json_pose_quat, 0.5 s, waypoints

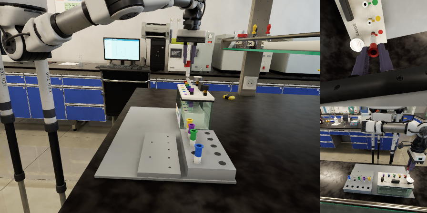R 699 342 244, 0 0 -100, -95 -31 0, 20. Base. Camera 845 -494 302, -29 91 -30, 95 31 4
{"arm": {"position": [0.699, 0.342, 0.244], "rotation": [0.000, -0.808, 0.589, 0.002], "gripper": 0.020}, "base": [0.000, 0.000, 0.000]}

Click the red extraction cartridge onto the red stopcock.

{"arm": {"position": [0.699, 0.342, 0.229], "rotation": [0.001, -0.805, 0.593, 0.004], "gripper": 0.000}, "base": [-0.001, 0.000, 0.000]}
